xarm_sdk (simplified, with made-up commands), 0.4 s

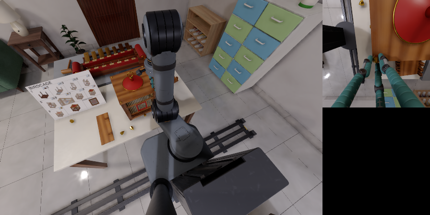R 463 -22 289, 0 0 -100, 73 69 0, 23. Base. Camera -1 142 874, 45 -20 -87, -41 -91 0
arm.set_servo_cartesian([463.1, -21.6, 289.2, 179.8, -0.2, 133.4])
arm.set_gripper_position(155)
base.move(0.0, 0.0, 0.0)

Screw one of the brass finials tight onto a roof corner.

arm.set_servo_cartesian([465.3, -21.5, 288.2, 179.9, -0.2, 85.1])
arm.set_gripper_position(92)
base.move(0.0, 0.2, 0.0)
